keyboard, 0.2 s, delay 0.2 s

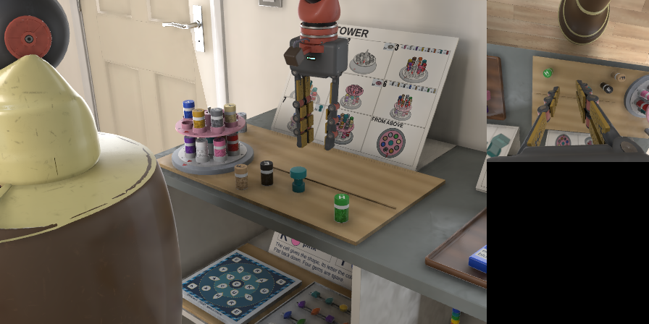R 116 394 1019, -1 100 1, -83 -1 56, 36. Base. Camera 550, -2 40 92, 100 5 0

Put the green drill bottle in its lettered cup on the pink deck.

> d10 f19 s14
